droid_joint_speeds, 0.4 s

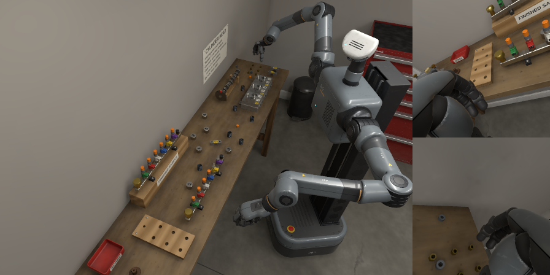R joints 20 138 -81 93 -63 22 -133, 257 -742 134, 1 1 -100, 22 -98 -1, 67, tips 17 3 125, 27 88 125, 6 86 125, -13 40 67. L joints 4 93 -5 108 81 -52 19, 560 464 162, 0 0 -100, -100 7 0, 41, tips 17 -18 124, 26 -75 124, 6 -76 125, -13 -40 67. Torso joints 664. Base. Camera 770 1046 1194, -6 -71 -71, -100 9 0

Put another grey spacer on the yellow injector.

[-0.28, -0.12, 0.25, -0.09, -0.18, 0.06, 0.42, 0.58, 0.001, 0.032, 0.000, -0.003, -0.032, 0.001, 0.000, -0.028, 0.000, 0.000, 0.000, 0.000, 0.00, 0.00, 0.00, 0.00, 0.00, 0.00, 0.00, 0.57, 0.000, 0.000, 0.000, 0.000, 0.000, 0.000, 0.000, 0.000, 0.000, 0.000, 0.000, 0.000, 0.000, 0.000, 0.000, 0.000]
